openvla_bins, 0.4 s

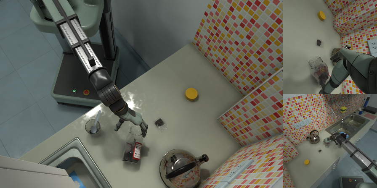R -49 159 1026, -19 77 61, 98 9 18, 96, tips 15 -12 123, 21 106 124, 4 107 126, -13 107 122. Camera 2004, 3 -36 -93

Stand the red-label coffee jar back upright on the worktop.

138 137 127 125 154 136 255 128 128 128 128 128 128 128 128 128 128 128 128
